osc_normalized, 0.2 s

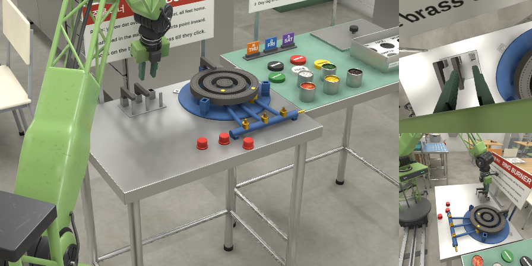R 961 178 896, 16 20 -97, 78 -62 0, 29. Base. Camera -737 -646 1842, 80 30 -52, 36 -93 0

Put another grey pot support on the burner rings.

[-0.099, 0.066, -0.044, 0.000, 0.000, 0.000, 0.38, 0.000, 0.000, 0.000]
